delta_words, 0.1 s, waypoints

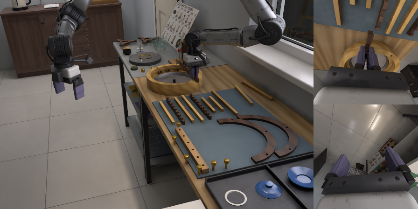R -341 471 1024, 0 100 0, 83 0 -56, 94. L 154 560 1364, 0 100 0, -96 0 -27, 9. Base. Camera 669, -2 46 89, 100 4 0

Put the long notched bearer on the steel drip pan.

R left 1 up 1 L left 52 down 1 away 53 cw 2 close 9 B500500500
